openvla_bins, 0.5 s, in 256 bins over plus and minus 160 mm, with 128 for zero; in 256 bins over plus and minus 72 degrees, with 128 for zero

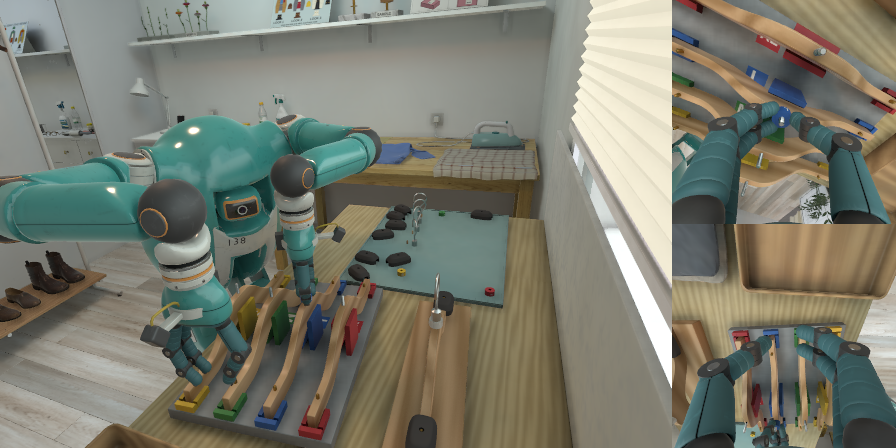R -165 199 549, 7 91 41, -96 -5 28, 27, tips 0 -22 146, 12 21 147, -12 22 147. L -57 132 776, 7 91 42, 11 41 -91, 11, tips 0 14 145, 12 -13 147, -12 -14 146. Base. Camera 563, -7 -91 -40

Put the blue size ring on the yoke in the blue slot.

128 128 128 128 128 128 54 128 128 128 128 128 128 128 128 128 128 129 128 128 128 128 0 128 126 127 128 130 126 128 129 128 128 128 128
